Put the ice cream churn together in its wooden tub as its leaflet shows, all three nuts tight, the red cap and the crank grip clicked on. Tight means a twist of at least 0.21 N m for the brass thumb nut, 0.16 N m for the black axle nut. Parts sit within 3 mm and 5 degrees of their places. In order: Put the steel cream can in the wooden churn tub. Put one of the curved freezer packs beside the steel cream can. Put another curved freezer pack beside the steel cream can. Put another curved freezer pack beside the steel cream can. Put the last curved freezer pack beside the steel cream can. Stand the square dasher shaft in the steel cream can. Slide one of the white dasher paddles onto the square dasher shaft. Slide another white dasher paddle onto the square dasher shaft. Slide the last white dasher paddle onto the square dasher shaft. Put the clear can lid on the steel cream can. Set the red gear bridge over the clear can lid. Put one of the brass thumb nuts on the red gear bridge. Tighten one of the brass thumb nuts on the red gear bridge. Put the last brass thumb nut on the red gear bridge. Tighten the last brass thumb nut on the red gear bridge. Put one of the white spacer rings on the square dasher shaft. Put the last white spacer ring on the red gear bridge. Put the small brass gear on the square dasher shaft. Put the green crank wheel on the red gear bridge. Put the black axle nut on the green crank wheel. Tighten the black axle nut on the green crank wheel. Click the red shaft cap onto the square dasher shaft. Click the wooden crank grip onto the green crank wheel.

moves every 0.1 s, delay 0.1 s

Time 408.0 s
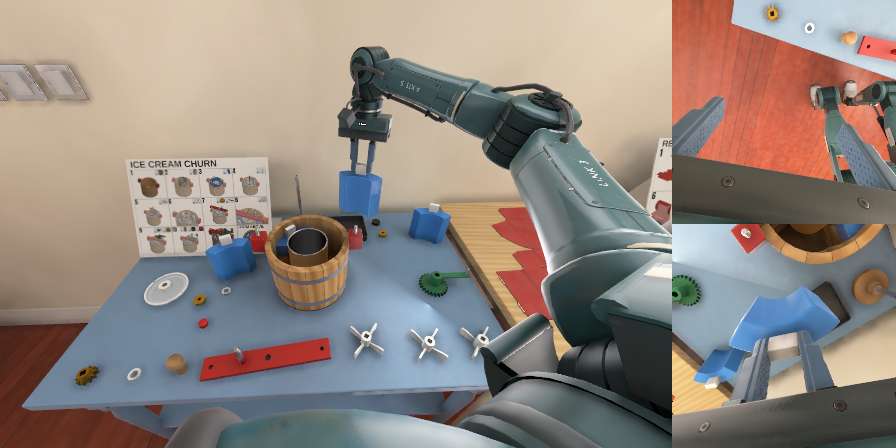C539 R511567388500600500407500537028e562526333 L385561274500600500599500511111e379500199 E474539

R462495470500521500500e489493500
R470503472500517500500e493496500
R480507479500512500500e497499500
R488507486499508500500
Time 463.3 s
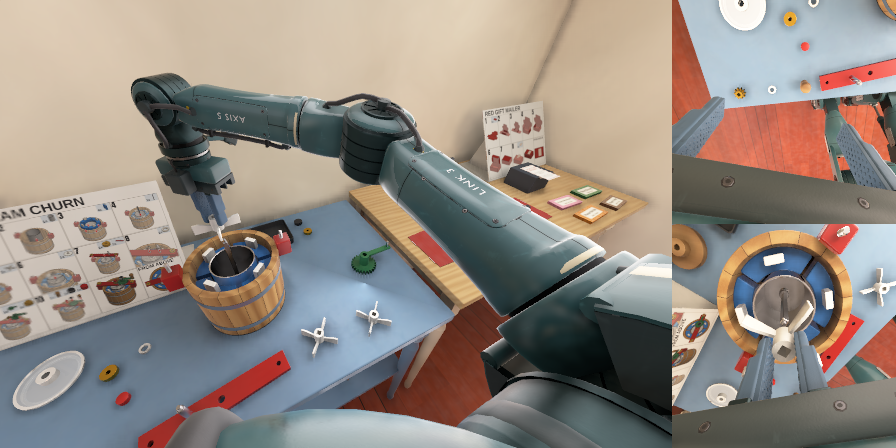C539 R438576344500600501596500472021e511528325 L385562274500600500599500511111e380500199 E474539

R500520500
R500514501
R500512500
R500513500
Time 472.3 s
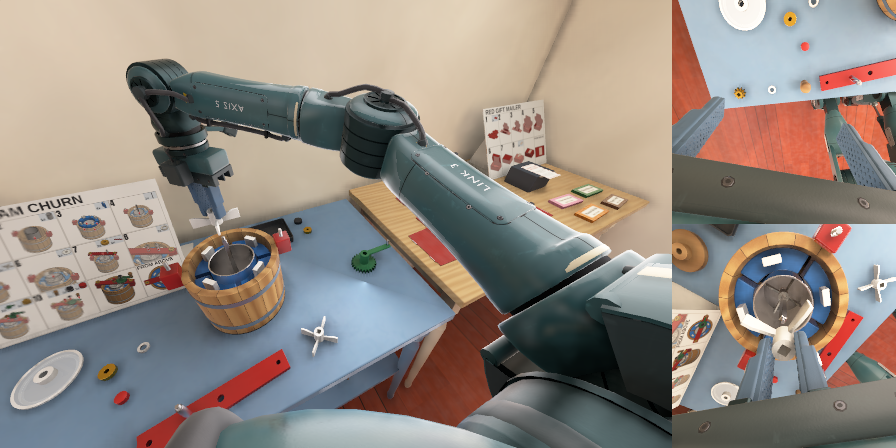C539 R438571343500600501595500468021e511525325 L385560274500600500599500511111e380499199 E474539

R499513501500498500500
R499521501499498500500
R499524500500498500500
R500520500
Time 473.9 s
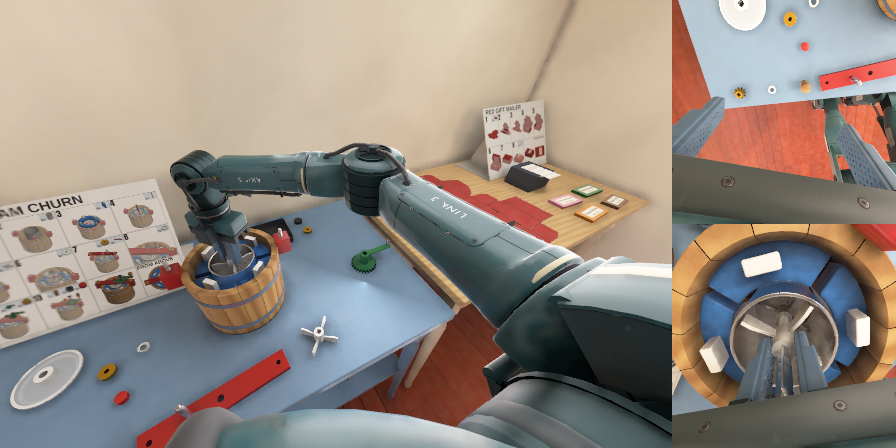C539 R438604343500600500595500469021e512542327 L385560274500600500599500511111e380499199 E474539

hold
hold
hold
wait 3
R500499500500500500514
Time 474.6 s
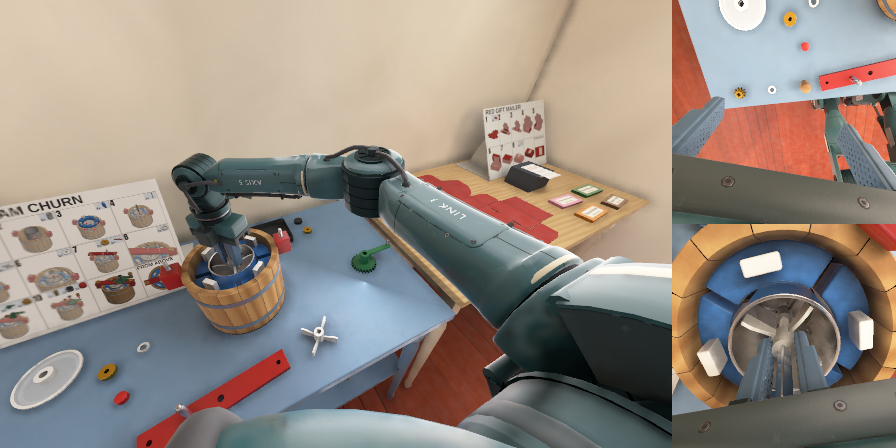C539 R438605343500600500595500469021e511543327 L385560274500600500599500511111e380499199 E474539

R500499500500500500511
hold
hold
R500497500
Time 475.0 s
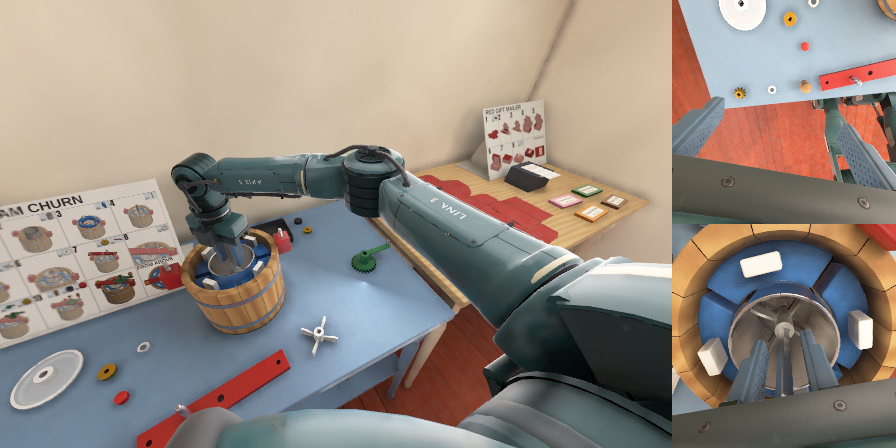C539 R438604343500600500595500469032e512542327 L385560274500600500599500511111e380499199 E474539

R500490500
R500476500
R500460499
R505453497
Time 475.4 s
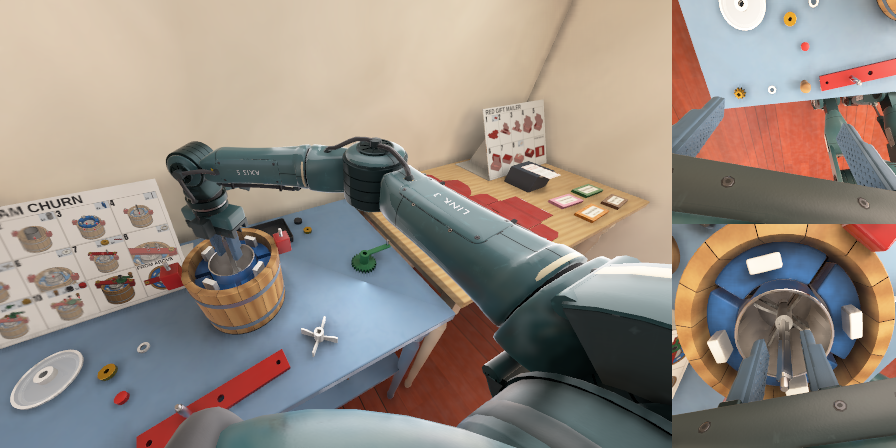C539 R438597343500600500595500469032e512540327 L385560274500600500599500511111e380499199 E474539

R513456493
R523469488
R532486483
R541503479499497500500
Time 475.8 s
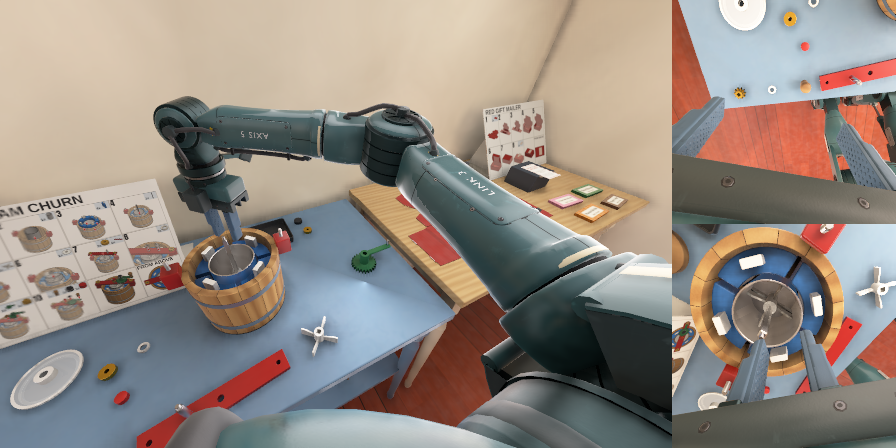C539 R445581340500600501595500469032e518531329 L385560274500600500599500511111e380499199 E474539

R547518476499491500500
R548530476499484499504
R545538477500477499500
R540543479499471499500
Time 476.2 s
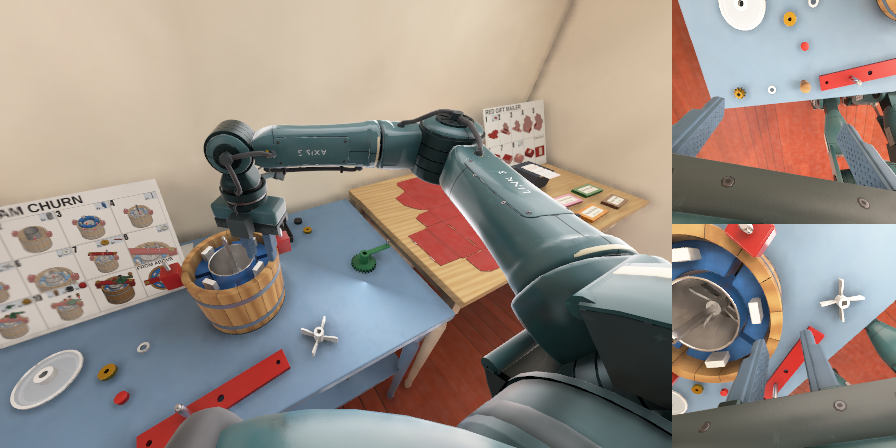C539 R464589330500600501599500485036e537533335 L385560274500600500599500511111e380499199 E474539

R536548481499468499500
R533552484499469499500e528520500
R530553485500472500500
R526549487500478500500
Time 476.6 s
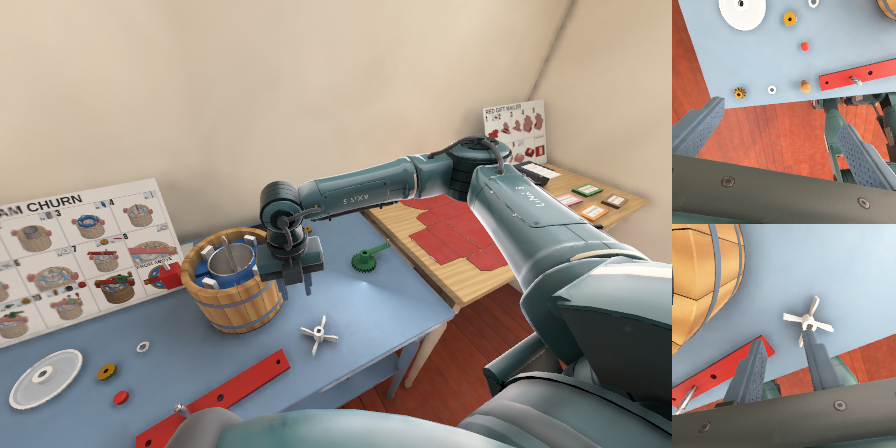C539 R479609323500600500595500530036e551541336 L385559274500600500599500511111e380499199 E474539

R522542488500484500500
R516532491500490500500
R510521495500495500500
R506511498
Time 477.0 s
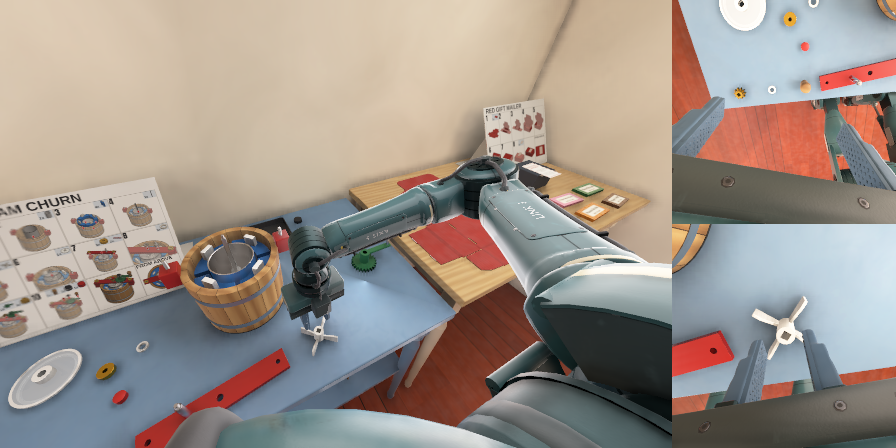C539 R487625318500600500587500550036e558549335 L385559274500600500599500511111e380499199 E474539

hold
hold
hold
R499505499500499499500
R498510498
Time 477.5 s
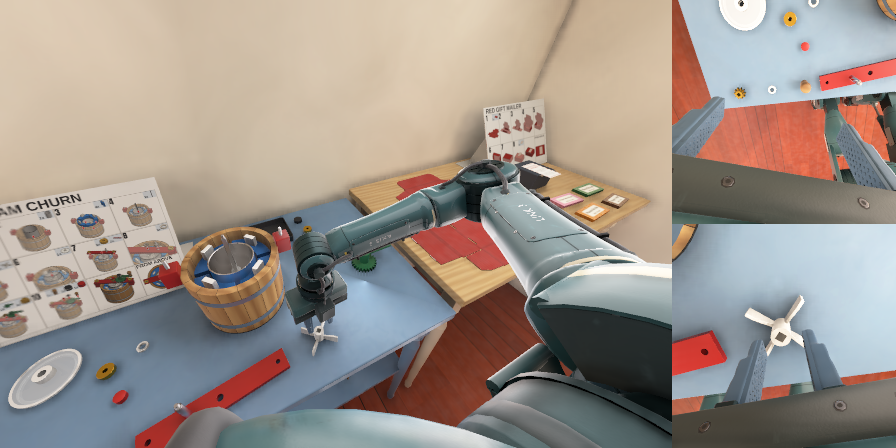C539 R489627318500600500587500550036e560551334 L385559274500600500599500511111e380499199 E474539

R498516498499499500500
R499518498
R500514499
R500508500500500500474
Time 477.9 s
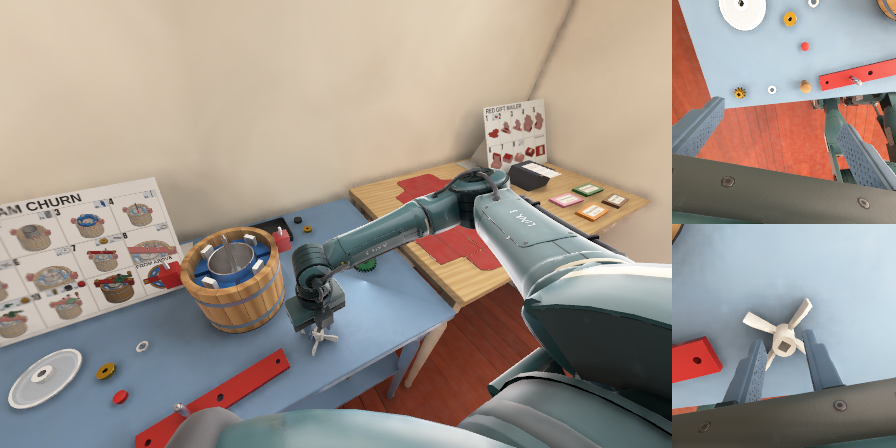C539 R488634317500600499586500551036e558554334 L385559274500600500599500511111e380499199 E474539

hold
hold
hold
hold
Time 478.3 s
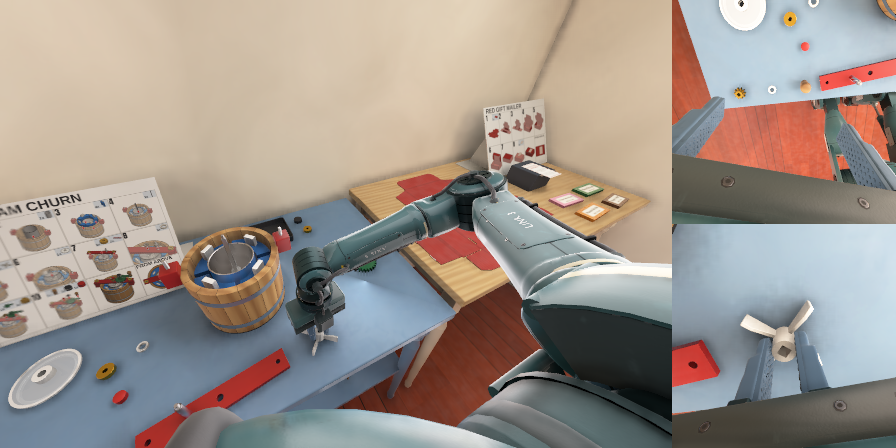C539 R488635317500600499586500551022e557555334 L385559274500600500599500511111e380499199 E474539

hold
R500499500
R498493500500501500500
R496483501500503500500
R493468504500506500500
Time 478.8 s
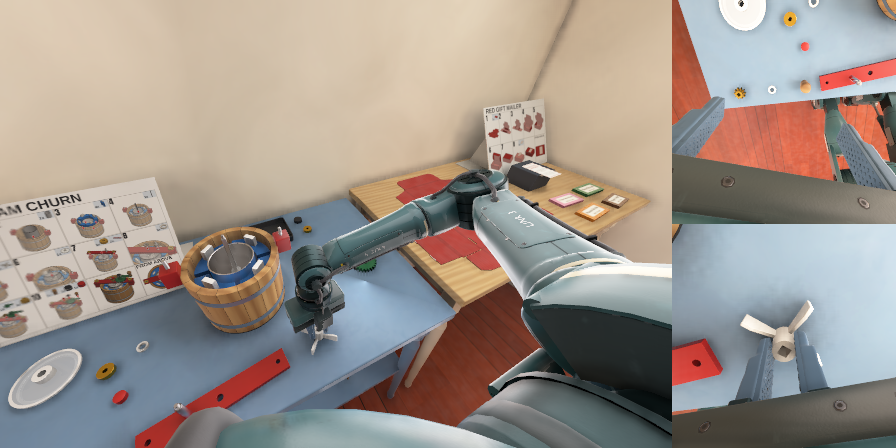C539 R487633317500600499586500550021e557555334 L385559274500600500599500511111e380499199 E474539

R489455506500509500500
R484446509500513500500
R480444510500516499500
R477444512500517499500
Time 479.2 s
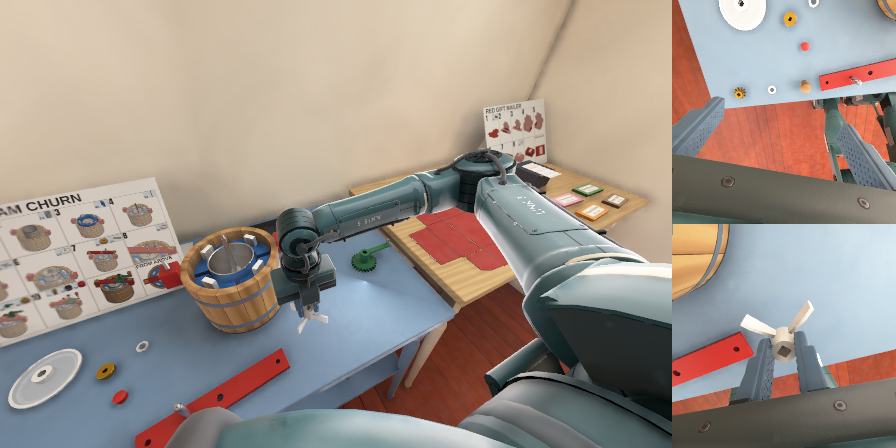C539 R482613320500600500593500536021e556547335 L385559274500600500599500511111e380499199 E474539

R475445513500517500500
R472449515500518500500e476471499
R468454517500518500500e472475498
R461460521501518500500e466481496
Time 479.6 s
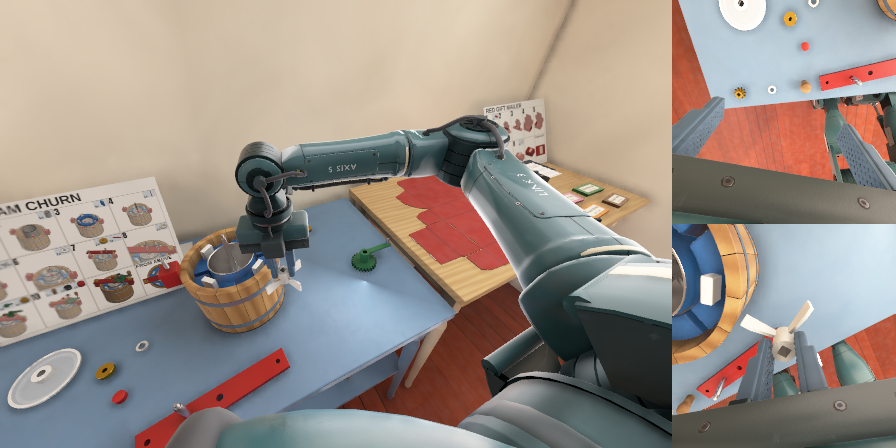C539 R471590326501600499599499510021e547535336 L385559274500600500599500511111e380499199 E474539

R457465524501518501500e458482493
R453471525501518501500
R453474525501517500500
R459479523501514500500
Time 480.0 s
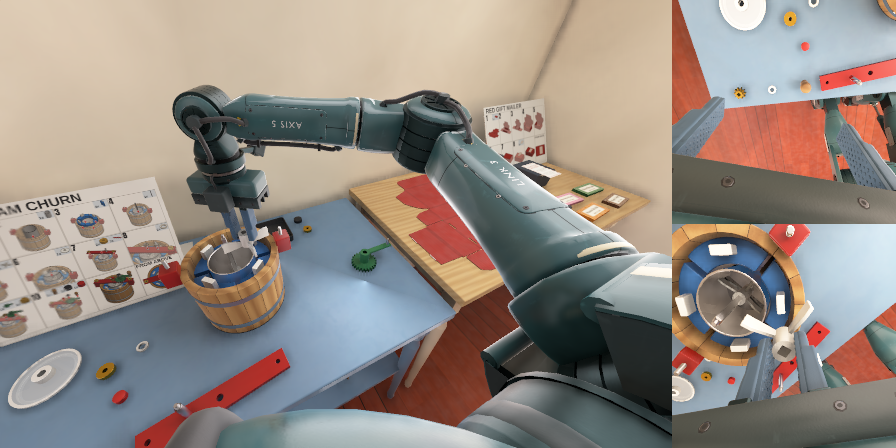C539 R452576336500600499599500484021e530528333 L385559274500600500599500511111e380499199 E474539

R466484519501511501500
R477490513501507501500
R486494509501504501500
R493497505501502500500
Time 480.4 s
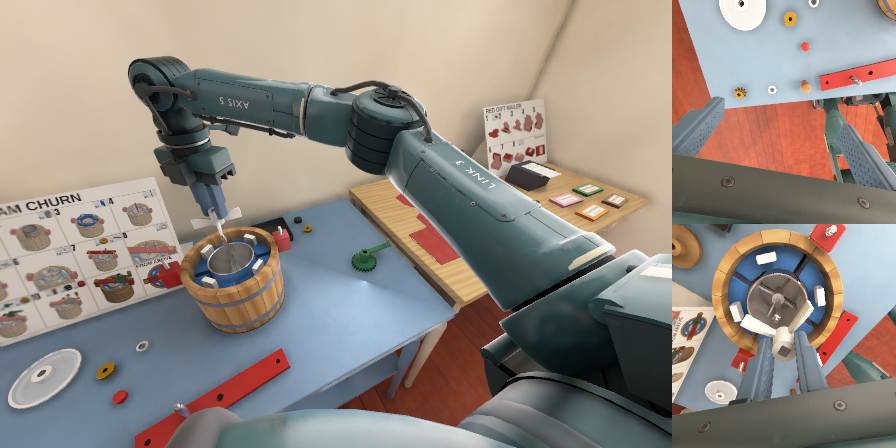C539 R439570343500600500595500469021e513524326 L385559274500600500599500511111e380499199 E474539

hold
hold
hold
hold
hold
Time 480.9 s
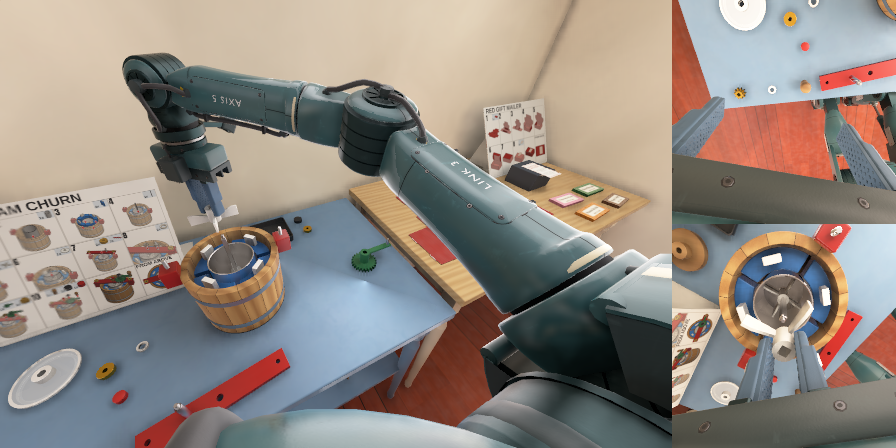C539 R438569343500600500595500468021e510524324 L385559274500600500599500511111e380499199 E474539

R501501500
hold
R500501500
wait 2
R500506501 Le499495501
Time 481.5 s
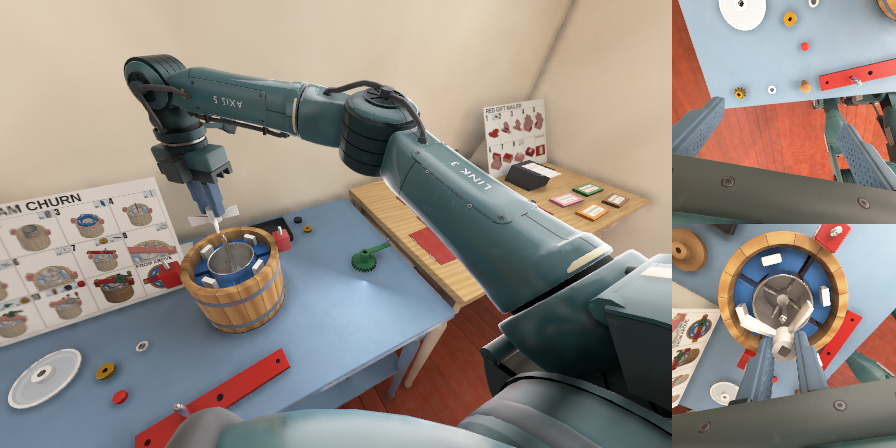C539 R438570343500600500595500468021e511524325 L385559274500600500599500511111e380499199 E474539

R500513501500499501500
R500521501499498501500
R500525501499498500500
R499520501
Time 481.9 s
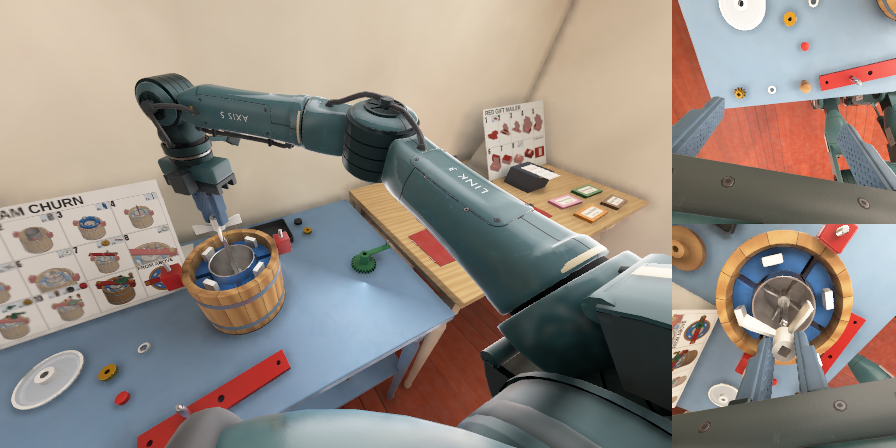C539 R438577344500600500595500470021e512528326 L385561274500600500599500511111e380499199 E474539

R499514500
R500511500
R500512500
R500518500
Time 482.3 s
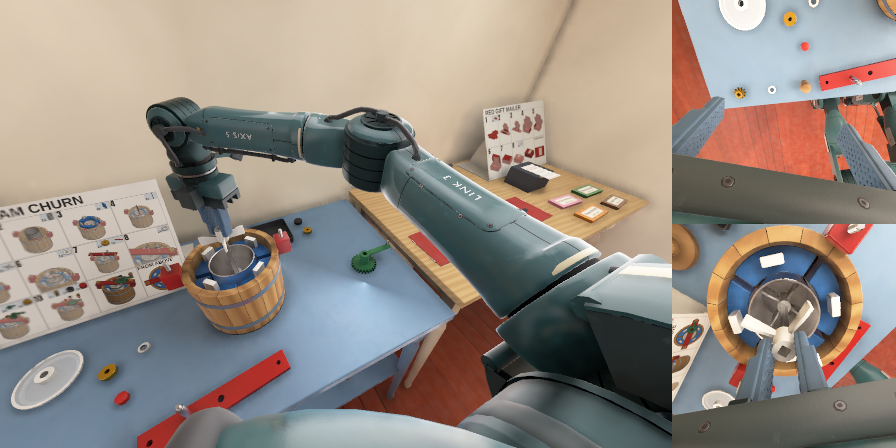C539 R438583344500600500596500471021e512531326 L385561274500600500599500511111e380499199 E474539

R500525500500501500500
R500529500
R500531500500502500500
R500530500
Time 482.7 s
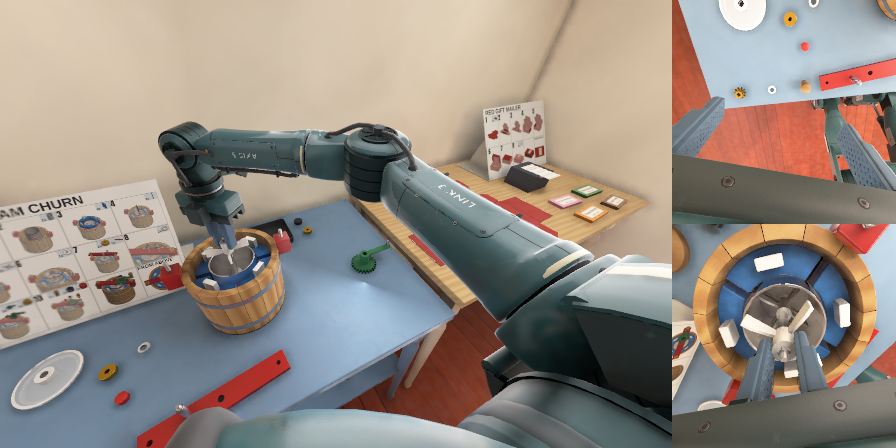C539 R438593344500600499595500470021e512536327 L385561274500600500599500511111e380499199 E474539

R500527500
R500518500
R500510500
hold
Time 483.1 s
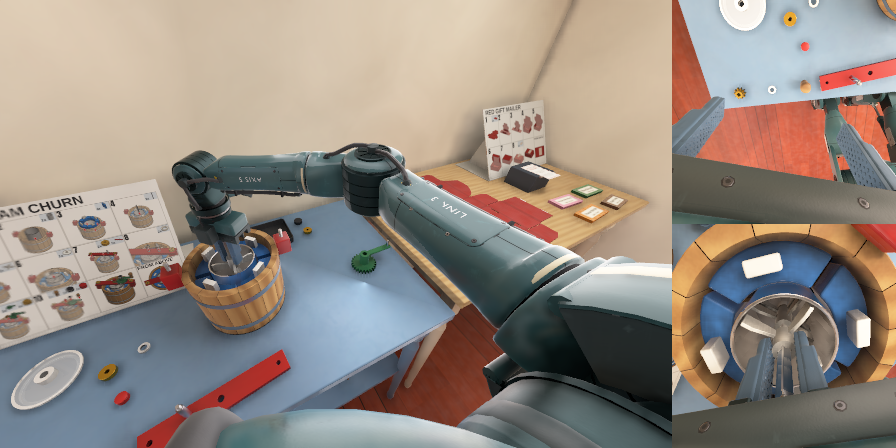C539 R438604344500600499595500469021e512542327 L385561274500600500599500511111e380499199 E474539

R500501500500501500500
hold
hold
hold
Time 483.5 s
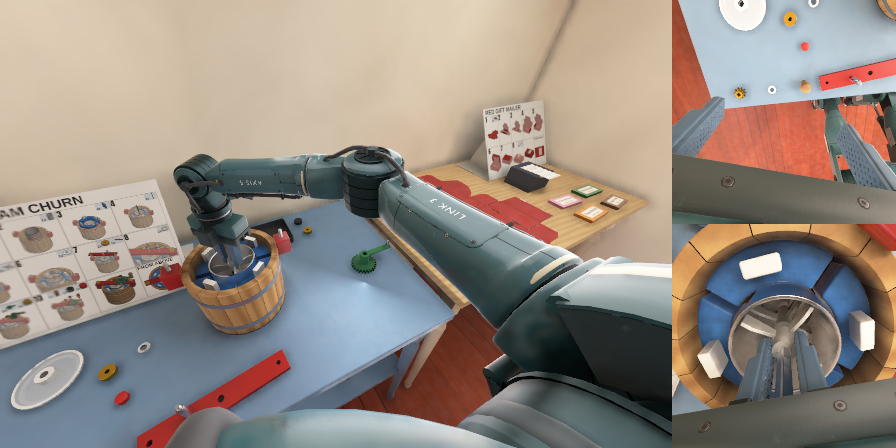C539 R438605344500600499595500468021e511543327 L385561274500600500599500511111e380499199 E474539

hold
L498499498500499500500
L496499496500498500500
L494498495501497500500
L492498493501497500500e501500490
L490497491501496500500e502500488
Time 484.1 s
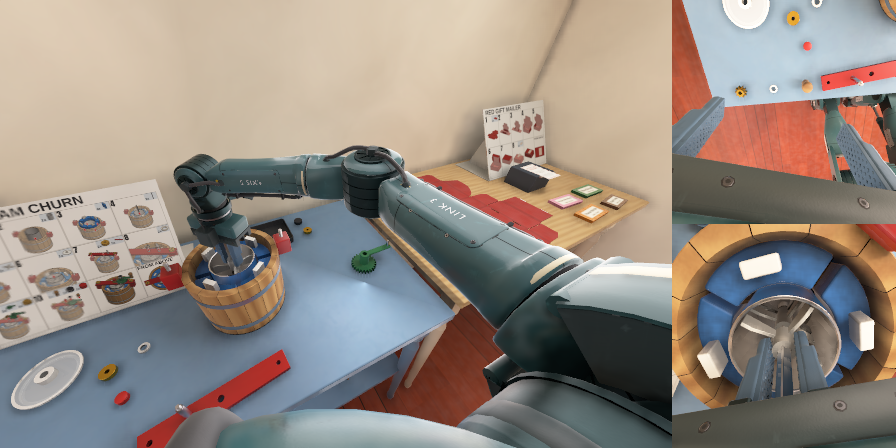C539 R438605344500600499595500468021e511543327 L384560272500600501599500514111e379500197 E474539

L489497490501495500500e502502486
L488497488502494500500e501505484
L487497486502494500500e501505482
L487498485502493499500e501507482
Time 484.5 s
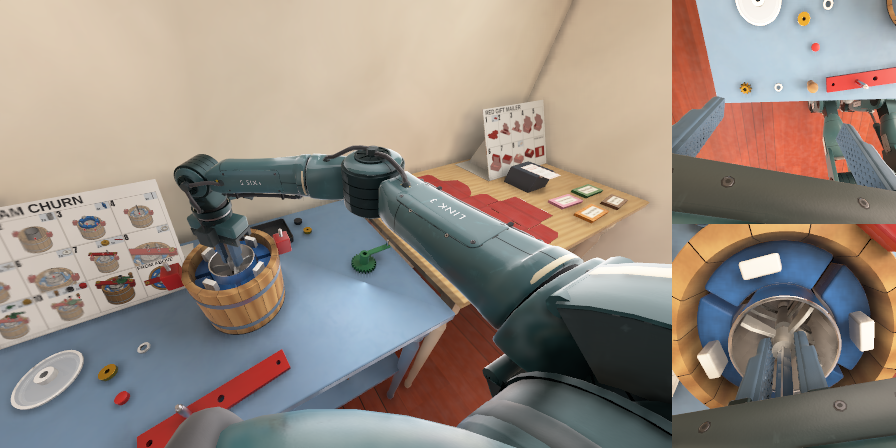C539 R438605344500600499595500468021e512543327 L379559268500600503598499521111e380501191 E474539

L487499484502493498500e501509481
L488500484502493498500e501511481
L488501484502493498500e501512481
L490503484503493497500e500516481
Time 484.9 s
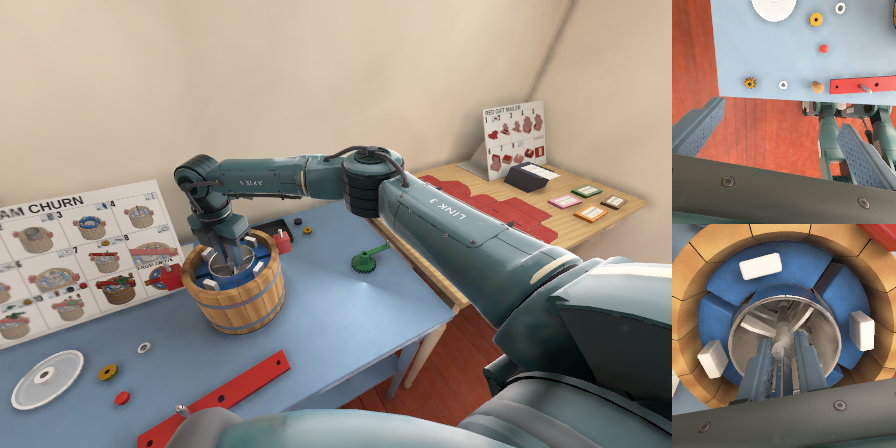C539 R438605344500600499595500468021e512543327 L374559261502600507595496531111e381505183 E474539

L491504485503493496500e500517481
L493506486503494495500
L495508488503495495500
L497510490503496495500e498522488
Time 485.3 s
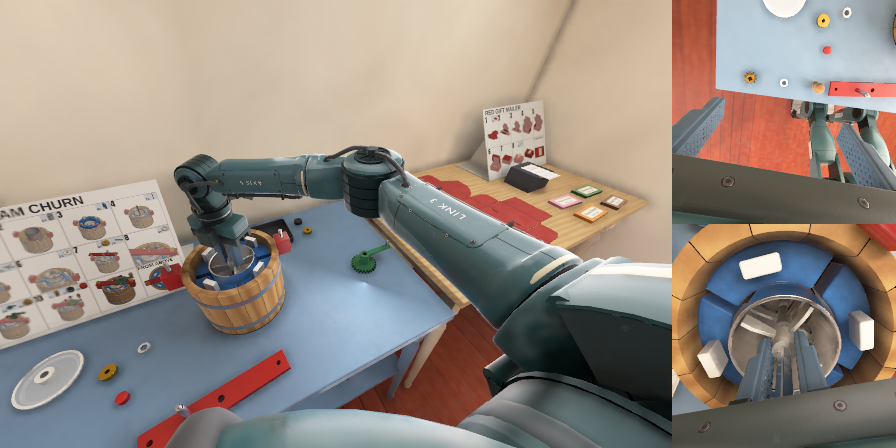C539 R438605344500600499595500468021e511543327 L370560255507599512591489540111e380513175 E474539

L499511493502497495500e497523491
L502511497502498494500e495526495
L504512500502499494500e495525497
L505511503502500494500e494524501
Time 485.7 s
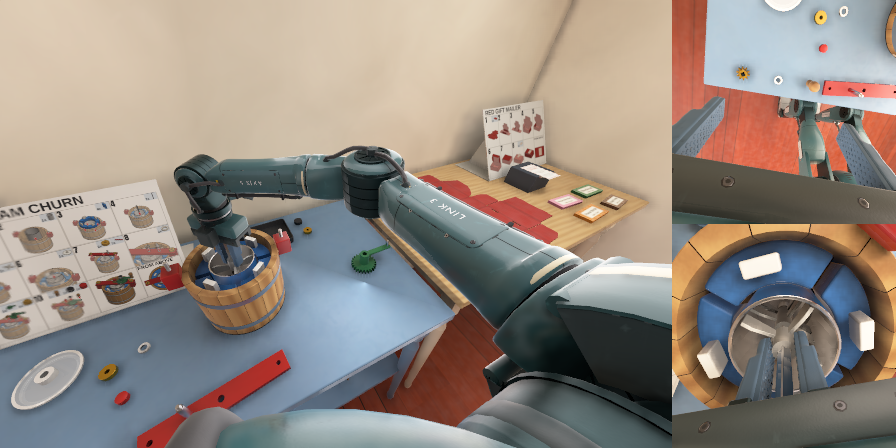C539 R438605344500600499595500468021e511543327 L369565252514598516588480543111e379523171 E474539

L507511505502502495500e493524505
L509510509502503495500e493522506
L511508511501504496500e491521510
L511507513501505497500e491517513
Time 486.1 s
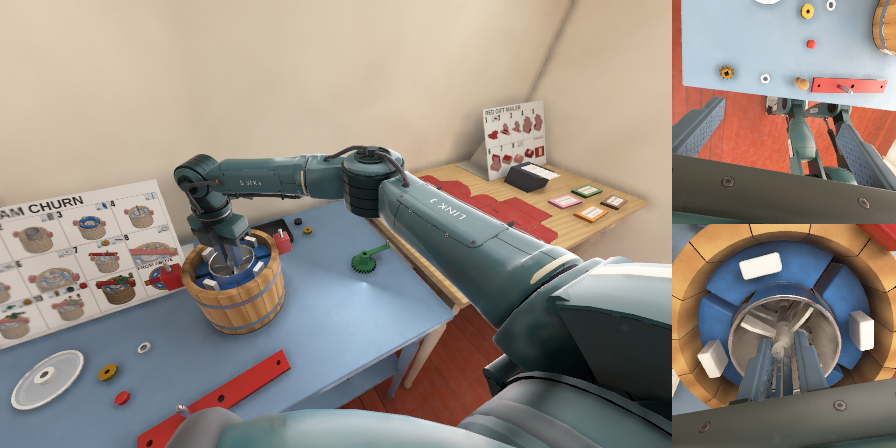C539 R438605344500600499595500468021e512543327 L372569254523595519587471540111e377533172 E474539

L511505514501506498500e492513515
L512503514500506498500e492511517
L512501515499506500500e492510519
L512500515499506501500
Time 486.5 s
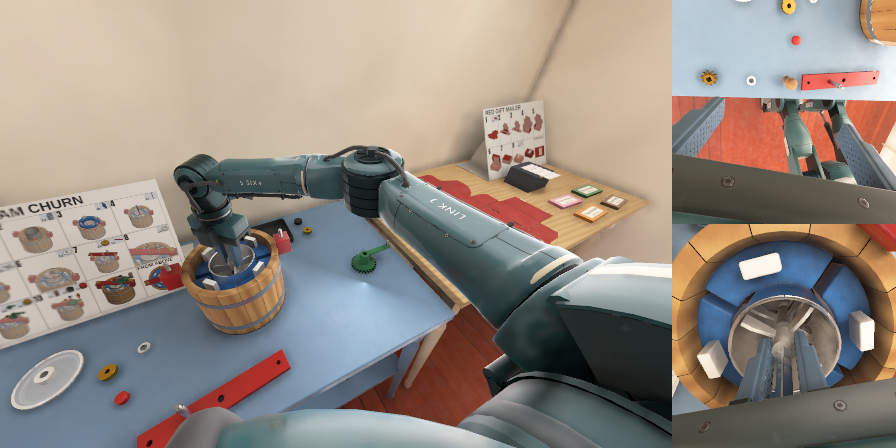C539 R438605344500600499595500468021e511543327 L377572260528594518589468533111e373539178 E474539

L511498515499507502500
L510497514498507503500
L509495513498507504500
L507494511498506505500
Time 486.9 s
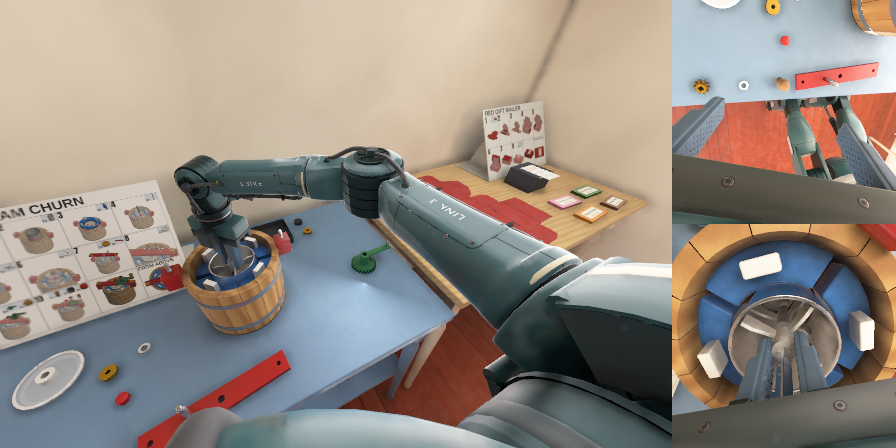C539 R438606344500600499595500468021e511543327 L382571266527596513592471525111e370544188 E474539

L506493510498505506500
L505493509498505506500e496489516
L504493507498505506500
L502492505498503506500
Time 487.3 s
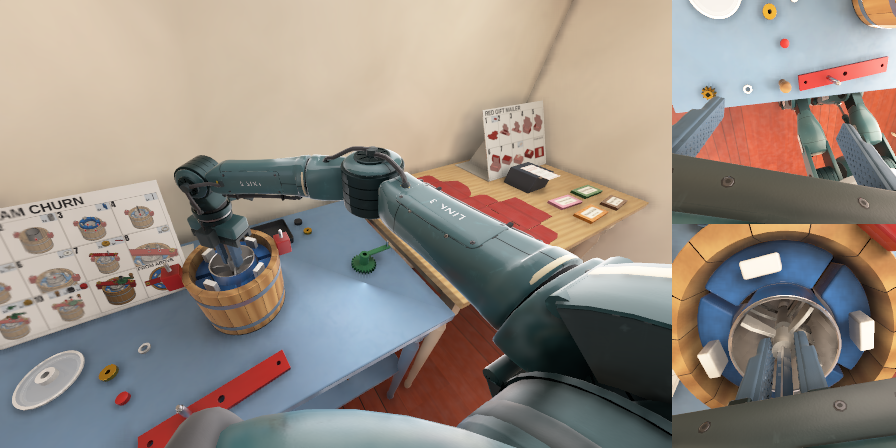C539 R438606344500600499595500468021e511543327 L385569271520598508596479517111e368545198 E474539

Re500500501 L502493504497503506500e502454499
L500492504497502506500e503449495
L499491502498502507500e504455495
L497491500498501507500e504468499
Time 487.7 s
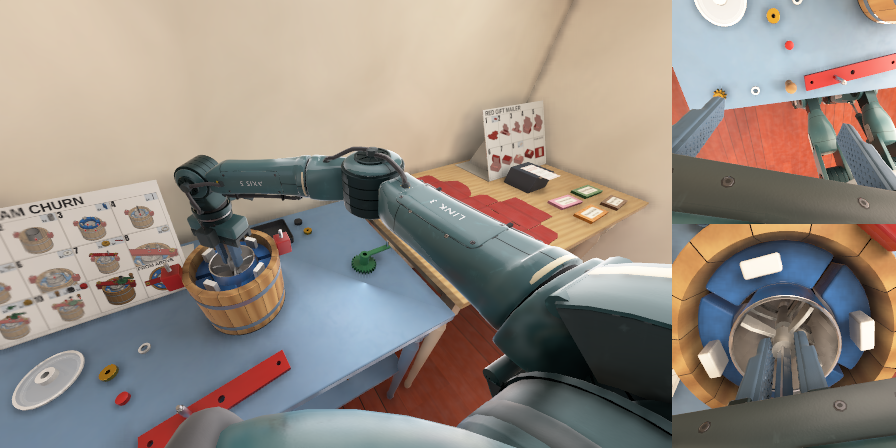C539 R438606344500600499595500468021e511543327 L386566273512599504598488513111e368536201 E474539

L497491500498501506500e503479502
L498494501498501505500e501490504
L499496501499500504500e501493503
L499497501499500503500e501494502
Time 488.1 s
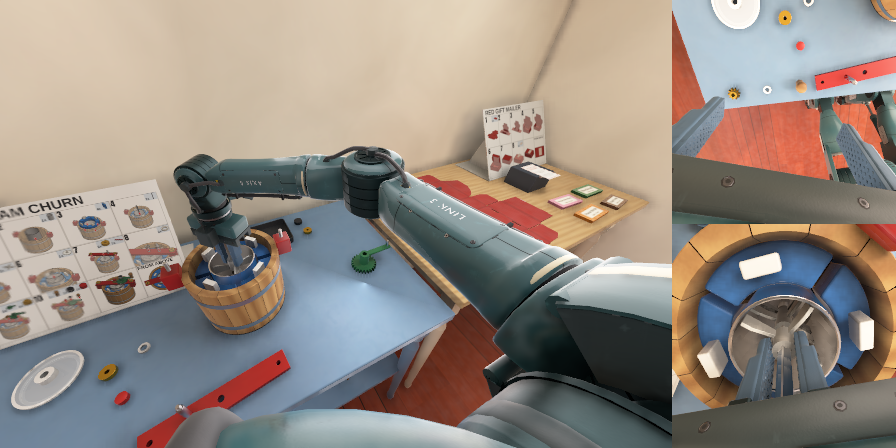C539 R438605344500600499595500468021e511543327 L385562274503600501599497511111e369527202 E474539

L499498500e501496501
L499499500
L500499500
hold
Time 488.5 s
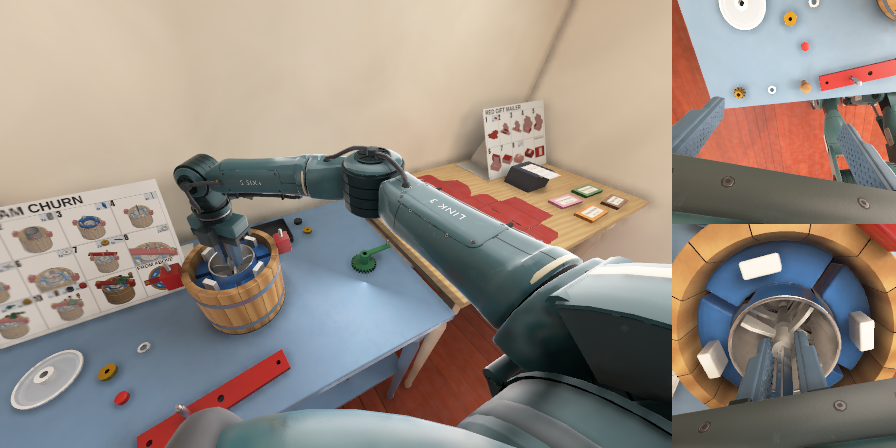C539 R438605344500600499595500468021e511543327 L385561274500600500599500511111e369524202 E474539

hold
hold
E510500
E535500
E569500
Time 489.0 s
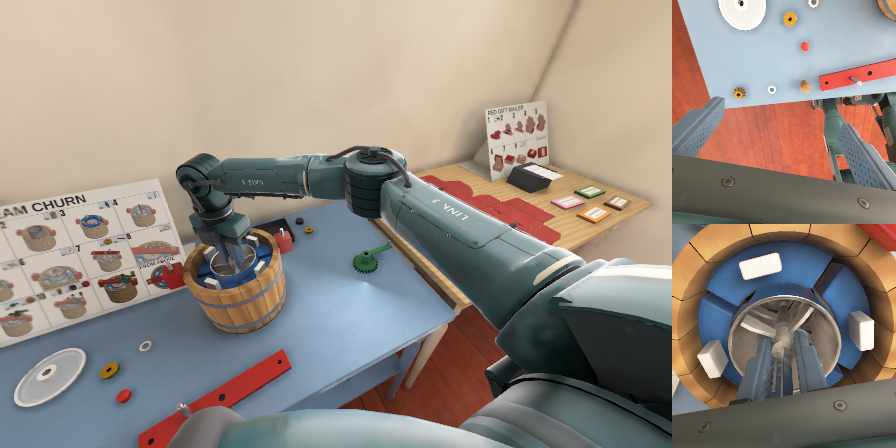C539 R440605345500600499594500466021e513543327 L386561276500600500600500510111e369524205 E475539

E597500
E609500
E600500
E572500
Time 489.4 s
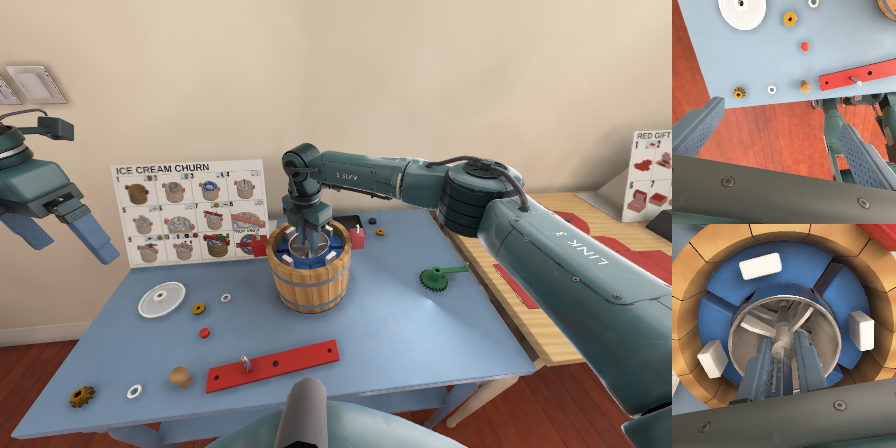C539 R489605358500600499574500433021e549543314 L412561315500600500596500471111e369524256 E498539

hold
hold
hold
hold
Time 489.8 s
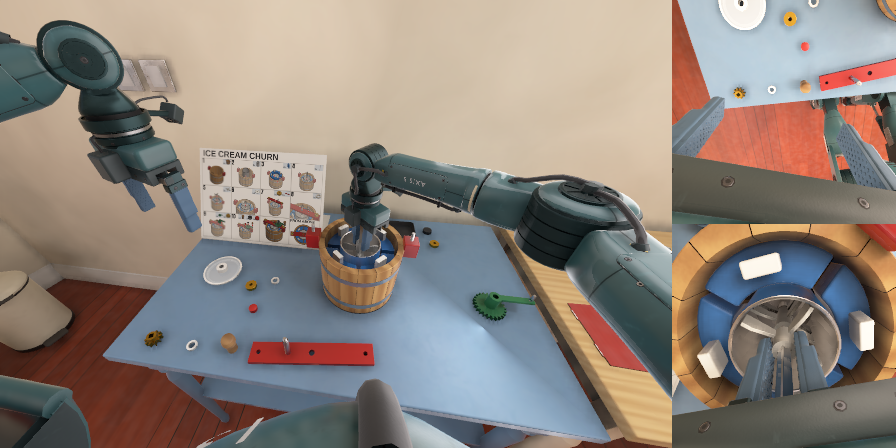C539 R513605358500600500560500420021e565543303 L430561330500600500589500454111e377524280 E508539

hold
hold
R500500500500500500515
R500500500501500500511
R499498500 L499502501500500500460
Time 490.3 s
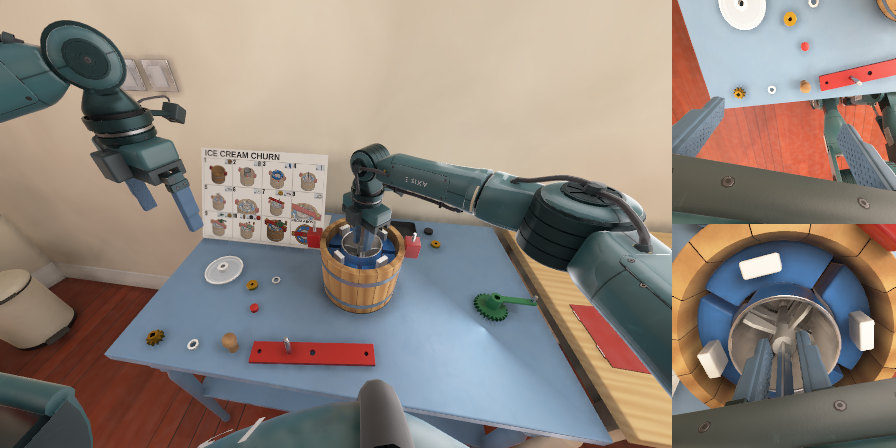C539 R514605358500600500560500420030e565543302 L430561330500600500588500453111e377524280 E509539

R500491500 L498510506500499500460
R500481500 L495522512500497500460
R500463500 L492539522500494500460
R500448499 L489552529500492500460
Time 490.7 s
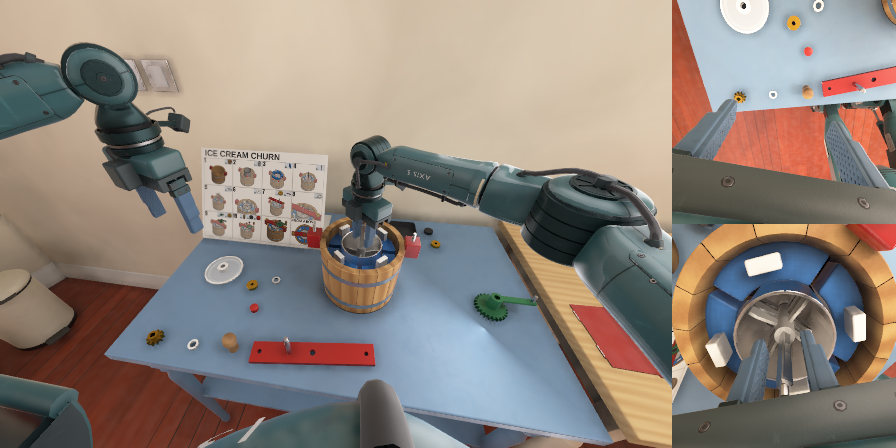C539 R514599358500600501560501420032e565541302 L429567334500600500590500456084e377526281 E509539

R502439498 L488558533501492500465e505510511
R506439495499500500478 L487560533501492500500
R516449489 L487560534501491500500
R527462482500502500500 L487561534501491500500
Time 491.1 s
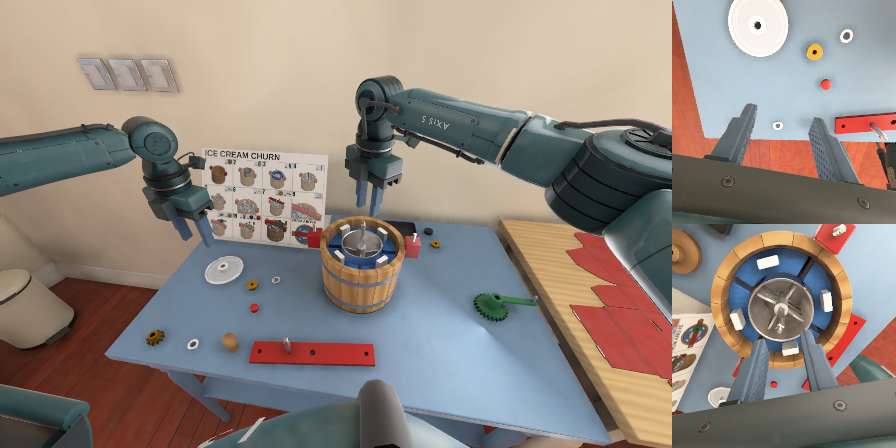C539 R515574356499600500560501420027e566529301 L423592347500600499595500467048e379531285 E509539

R540476474500503500500 L488560535501492500500
R550487468499504500500 L488558534501492500500e521518526
R556494464499504500500e562498472 L489552530501492500500e521517523
R558497462499504500500e560498466 L491543525501493500500
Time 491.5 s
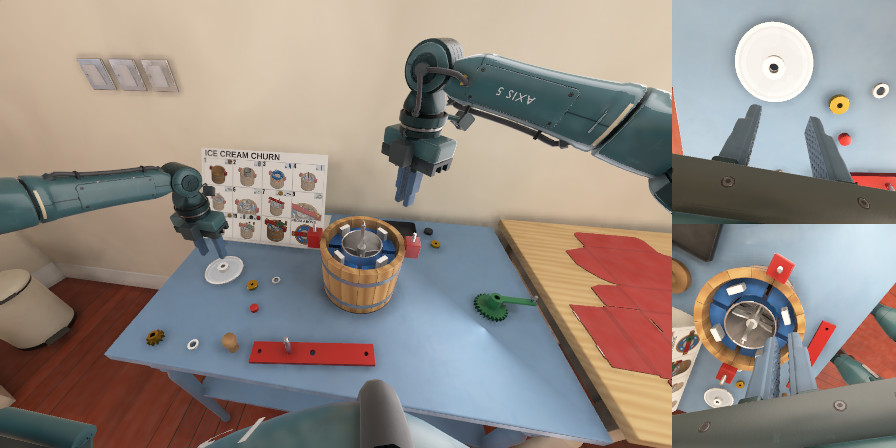C539 R533565345500600501556501417010e585523295 L418618361500600499598500479044e386538295 E509539

R558497461499505500500 L494530517501496500500
R558498461499505500500 L497518511501498500500
R558497461499505500500 L499508506
R558497461499504499500 L500502502501499500500
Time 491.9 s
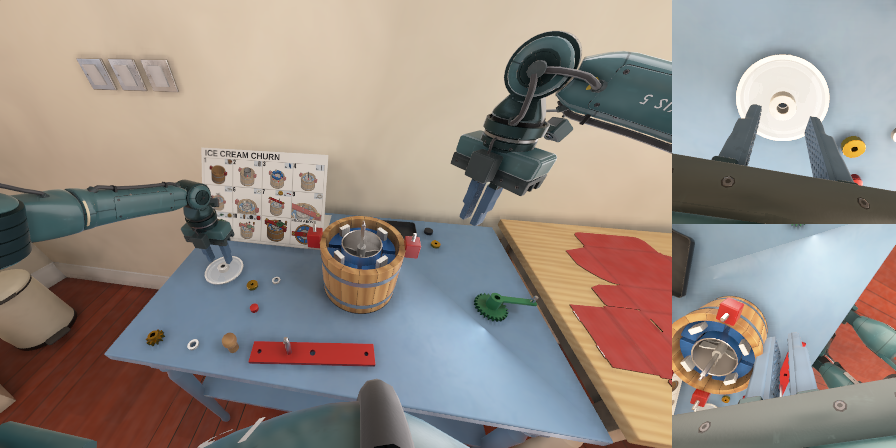C539 R558563329499600501550501414010e609523279 L416629368500600500599500485044e393545302 E509539

R558498461499504499500
R556498462499504500500
R550498466499504500500
R542499472499503500500
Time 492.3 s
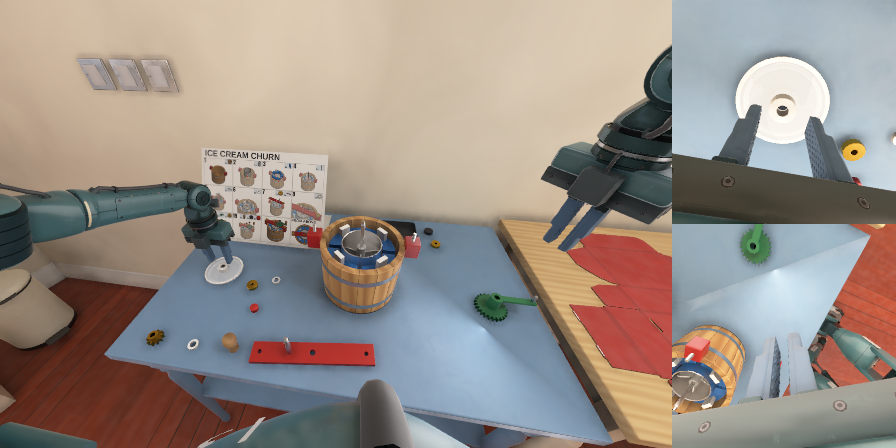C539 R582561313500600501545501411010e625528258 L416629368500600500599500485044e393545302 E509539

R529500481499502500500
R518500489e506501481
R508500495500501499500
hold
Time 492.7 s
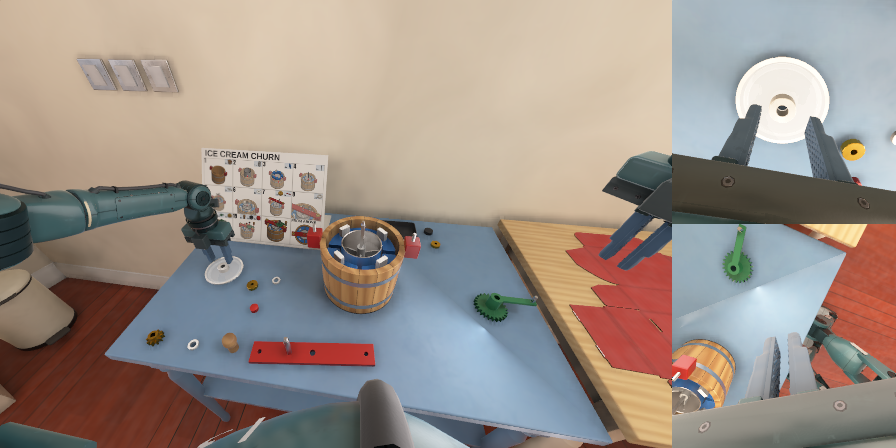C539 R593561306499600500543501409010e630531245 L416629368500600500599500485044e393545302 E509539

hold
R500500500
L500501500
L500505500
L499511499
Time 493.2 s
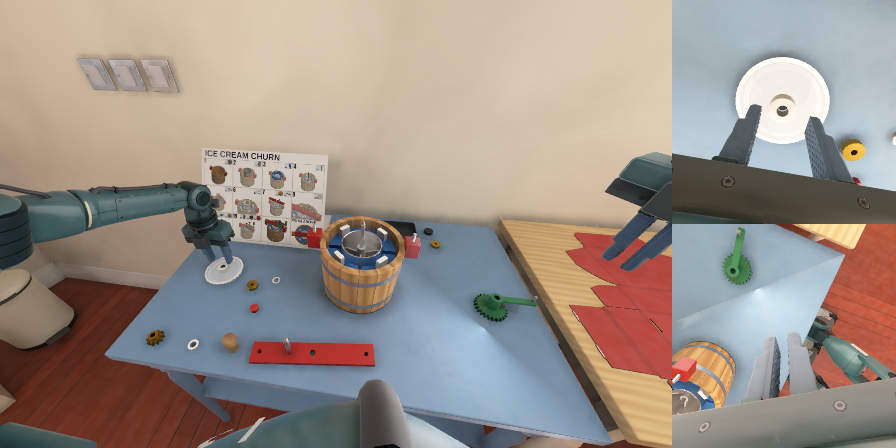C539 R594561306500600501542500409010e631530244 L416630368500600500599500485044e393545302 E509539

L499517499
L499519499
L500514500
L500508500500500501474
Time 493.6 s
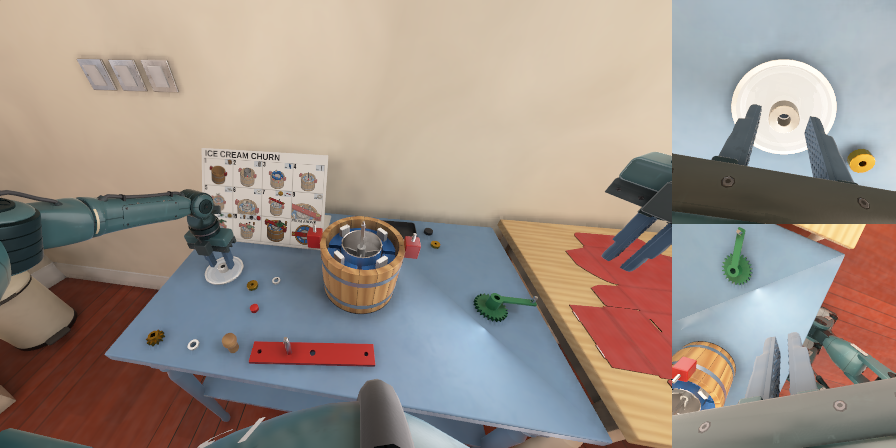C539 R594561306500600501542500409010e631530244 L415636368500600500599500485044e394548303 E509539

L500503500
hold
hold
hold
